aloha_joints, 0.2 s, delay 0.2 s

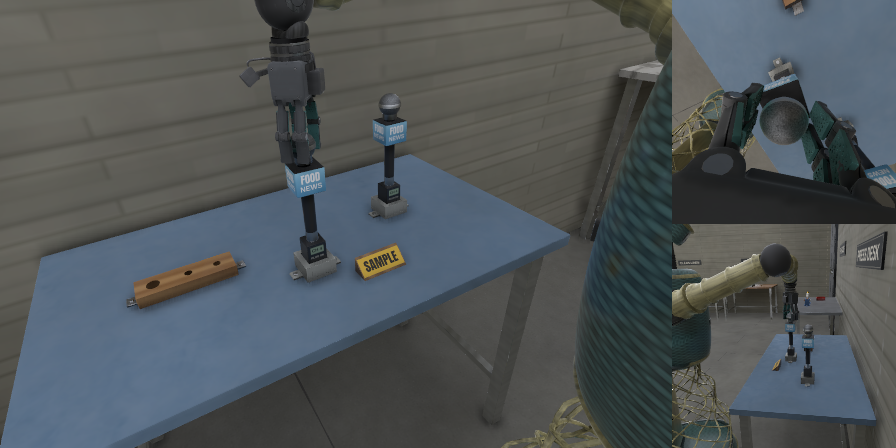R joints 116 29 71 109 -70 -78 -134, 664 3 277, 0 0 -100, 47 -88 0, 58. Torso joints 595. Base. Camera 167 455 526, 58 -62 -53, -75 -66 -6
[2.016, 0.502, 1.246, 1.896, -1.229, -1.361, -2.339, 0.52, 0.595, 0.000, 0.000, 0.000]

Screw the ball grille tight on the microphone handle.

[2.012, 0.503, 1.252, 1.896, -1.232, -1.363, -2.446, 0.32, 0.595, 0.000, 0.000, 0.000]
